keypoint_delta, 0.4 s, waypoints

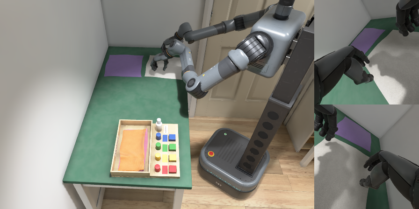R 81 983 1445, 1 100 -1, -94 1 33, 38, tips 17 20 124, 26 75 125, 6 75 125, -15 74 121. L 21 983 1283, -1 100 0, 94 1 -35, 38, tips 17 -20 124, 26 -74 125, 6 -74 125, -15 -74 121. Base. Camera 1051, 0 72 69, 100 0 0

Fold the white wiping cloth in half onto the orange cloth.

R481530523507501511492500489t500500500i500500500m500500500r500499500 L519531518509499510494499486t500500500i500500500m500500500r500500500 B500500500
